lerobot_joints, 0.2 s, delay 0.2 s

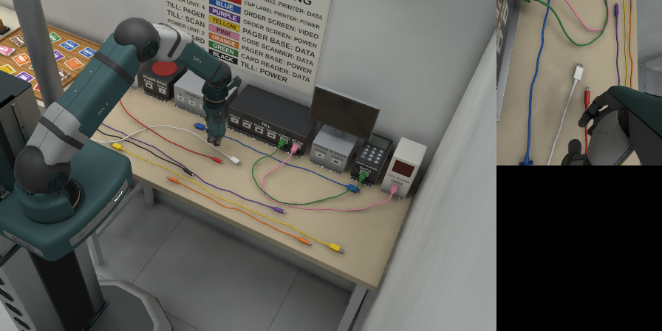R joints -77 50 87 52 115, 157 534 912, -51 24 -83, 61 -58 -54, 12, tips 17 28 106, 18 66 108, 6 43 74. Torso joints 711. Base. Camera 743 -468 2039, -27 62 -74, 88 46 6
{"j1.pos": -77.2, "j2.pos": 50.1, "j3.pos": 87.3, "j4.pos": 51.7, "j5.pos": 114.7, "grip.pos": 12, "thumb_x.pos": 16.9, "thumb_y.pos": 27.8, "thumb_z.pos": 106.3, "index_x.pos": 17.7, "index_y.pos": 66.0, "index_z.pos": 107.9, "middle_x.pos": 6.4, "middle_y.pos": 43.4, "middle_z.pos": 74.3, "t1.pos": 711.5, "forward.pos": 0.0, "left.pos": 0.0, "turn_left.pos": 0.0}

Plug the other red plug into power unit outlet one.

{"j1.pos": -77.3, "j2.pos": 56.6, "j3.pos": 78.1, "j4.pos": 68.4, "j5.pos": 137.9, "grip.pos": 12, "thumb_x.pos": 16.8, "thumb_y.pos": 27.6, "thumb_z.pos": 106.5, "index_x.pos": 17.4, "index_y.pos": 66.7, "index_z.pos": 107.7, "middle_x.pos": 6.4, "middle_y.pos": 43.3, "middle_z.pos": 73.8, "t1.pos": 711.4, "forward.pos": 0.3, "left.pos": 0.0, "turn_left.pos": 0.0}
